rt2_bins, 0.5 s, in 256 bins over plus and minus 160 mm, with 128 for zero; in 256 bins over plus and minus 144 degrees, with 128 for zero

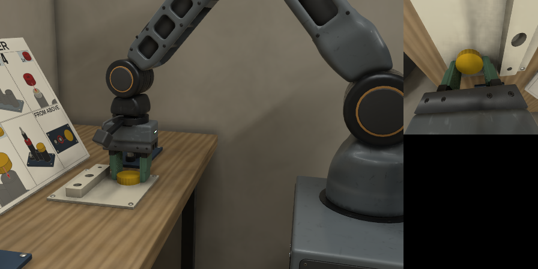R 498 -37 20, 0 0 -100, 100 6 0, 46. Camera 186 741 318, 21 -94 -25, -97 -22 3

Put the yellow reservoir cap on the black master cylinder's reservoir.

0 96 95 159 128 128 134 158
